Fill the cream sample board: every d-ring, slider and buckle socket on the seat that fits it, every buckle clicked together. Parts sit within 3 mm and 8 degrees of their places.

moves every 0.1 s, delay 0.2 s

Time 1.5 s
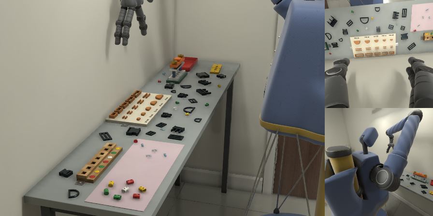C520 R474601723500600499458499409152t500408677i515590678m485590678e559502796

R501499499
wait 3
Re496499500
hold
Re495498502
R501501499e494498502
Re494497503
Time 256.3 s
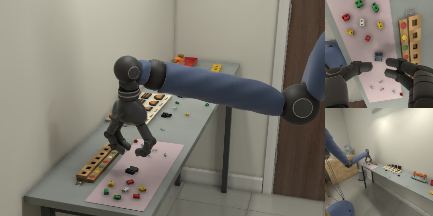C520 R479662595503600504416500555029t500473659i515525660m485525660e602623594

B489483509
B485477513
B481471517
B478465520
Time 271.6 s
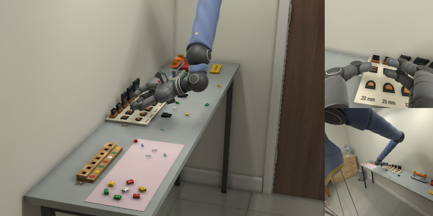C520 R476659699413542525522488597030t500473659i515525660m485525660e559538769

R521499510490502475500
R524499512490503472500
R526500514490504470500
R528501515489505467500
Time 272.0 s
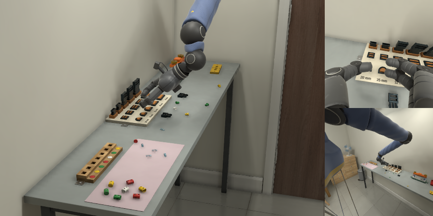C520 R485660703432571518521495598030t500473659i515525660m485525660e567539784

R528501516489505465500
R526502513490504467500
R521504510492504473500
R513506506495503483500
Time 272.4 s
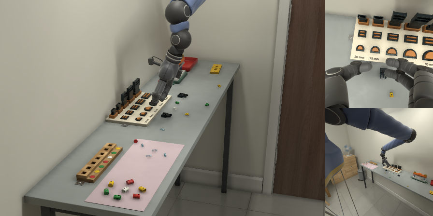C520 R498662709473596508525500597030t500473659i515525660m485525660e569535790

R507506502498501491500
R504503500
hold
hold
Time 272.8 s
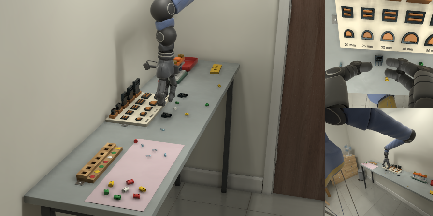C520 R504665712499600500528500596030t500473659i515525660m485525660e568536788

hold
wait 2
R500499500
hold
hold
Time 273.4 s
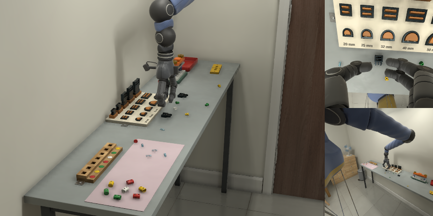C520 R504665712500600500528500596030t500473659i515525660m485525660e568536788

hold
R501500500
R501504500
R502511500
R502517500
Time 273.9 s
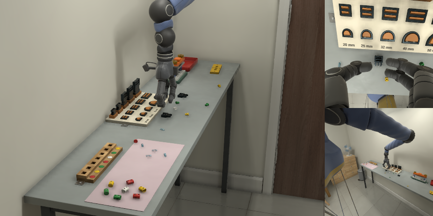C520 R504666712500600500528500596030t500473659i515525660m485525660e568536788

R501519499
R501516499
R501510499
R502506500
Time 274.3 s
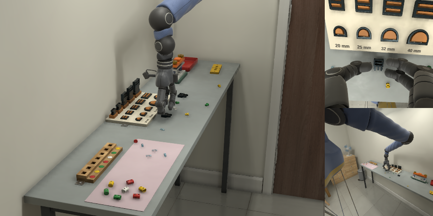C520 R504674712501600500528500596030t500473659i515525660m485525660e568540785

hold
hold
hold
Rt500506500i500496501m500495500
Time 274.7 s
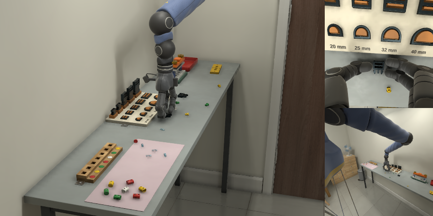C520 R504677712500600500528500596030t500473659i515525660m485525660e568542785

hold
Rt500506500i500495500m500495500
Ri500495500m500495500
Rt500499499i500499499m500499499
Rt500501498i500498499m500498499
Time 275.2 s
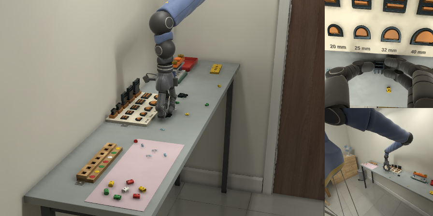C520 R504677712500600500528500596022t500477659i515522661m485521661e568541785

Ri500498498m500498498
R501498499t500504498i500497499m500497499
R501497499t500503499
R501496500
R502495500t500503499m500497499
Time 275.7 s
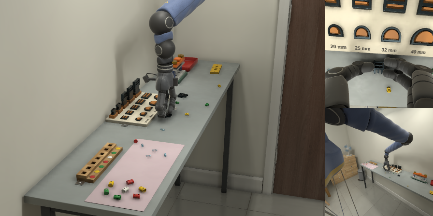C520 R504677712500600500528500596021t500477658i515520660m485521660e568541785

R502492500t500504499i500497499m500496499
R501486500t500505498m500496498
R501478499
R501477499t500506497i500496498m500495497
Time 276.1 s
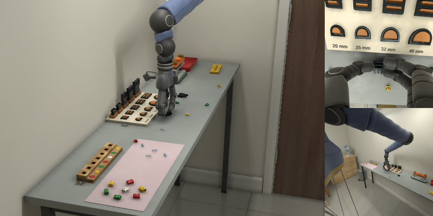C520 R504674712500600500528500596020t500477659i515520660m485520660e568541785

R501482499
R501490500
R501496500
hold
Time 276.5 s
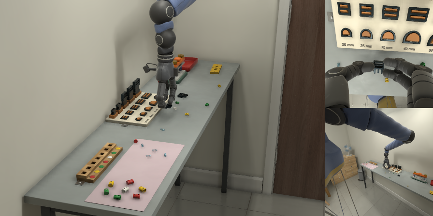C520 R504666712500600500528500596020t500477659i515520660m485520660e568537788

hold
hold
R503498498500504500500
R506498495500508501500
R511499490499517501500
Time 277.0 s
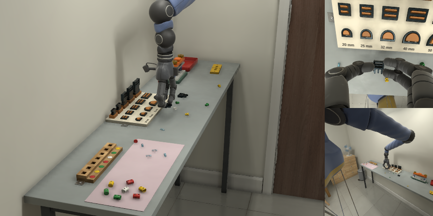C520 R504666712500600500529500596020t500477659i515520660m485520660e568537788

R516500486499526501500
R517506485499528501500e501509497
R516513486499525500500
R510513491499517500500
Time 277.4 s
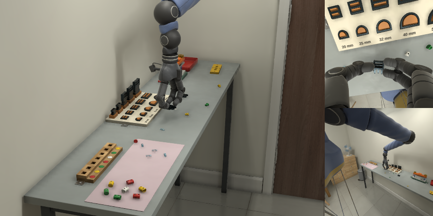C520 R509667707499600499556501583020t500477659i515520660m485520660e569539788

R505509495500508500500
hold
R502499499
R501498500
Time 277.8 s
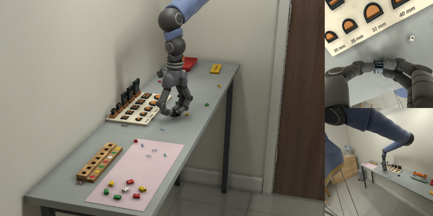C520 R513673704499600499573502569020t500477659i515520660m485520660e569542787

hold
R501499500
R501502500
R501505500
R501506499500500501500
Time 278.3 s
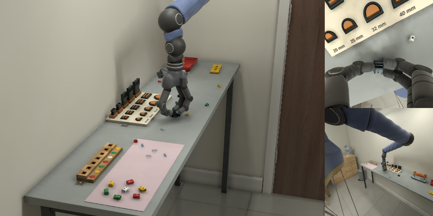C520 R513673704499600499573502569020t500477659i515520660m485520660e569543787

R501505499
R501502500
hold
hold
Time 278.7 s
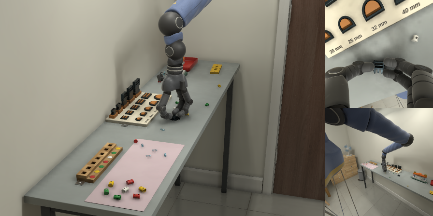C520 R512676704498600499573502569020t500477659i515520660m485520660e570544786

hold
Rt500503499i500498500m500497499
Rt500501500i500499500m500499500
Rt500498500i500502500m500502500
Rt500497500i500503500m500503500
Rt500496500i500504500m500504500
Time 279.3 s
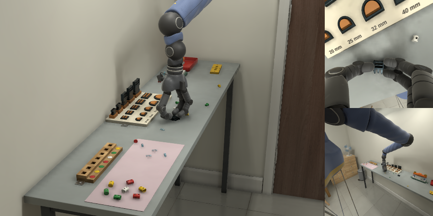C520 R512676704498600499573502569020t500477659i515520660m485520660e570544786

Ri500504500
Rm500502500
hold
R501495500499500499500
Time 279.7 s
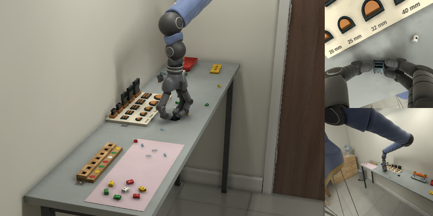C520 R512676704498600499573502569027t500474659i515524660m485524660e570544786

R500489501498499498500
R498480503495499495500
R495471504491500490500
R494474505491500489500t500499500i500501500m500501500
